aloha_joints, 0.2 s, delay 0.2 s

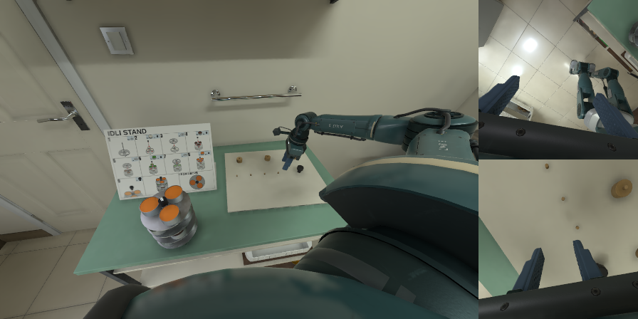R joints 69 84 -86 88 -85 65 -44, 411 -507 119, 12 12 -99, 72 -69 0, 44. L joints 22 135 0 107 138 -100 12, 277 401 502, 0 0 -100, 0 -100 0, 110. Torso joints 420. Base. Head -34 41. Camera 99 -47 595, 62 -42 -66, -56 -83 0
[0.381, 2.350, 0.003, 1.864, 2.408, -1.740, 0.211, 1.00, 1.198, 1.458, -1.509, 1.534, -1.479, 1.138, -0.773, 0.40, 0.420, 0.000, 0.000, 0.000, -0.600, 0.721]

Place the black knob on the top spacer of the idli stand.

[0.381, 2.351, 0.003, 1.863, 2.408, -1.740, 0.211, 1.00, 1.229, 1.361, -1.621, 1.138, -1.457, 1.180, -0.871, 0.40, 0.419, 0.000, 0.000, 0.000, -0.598, 0.721]
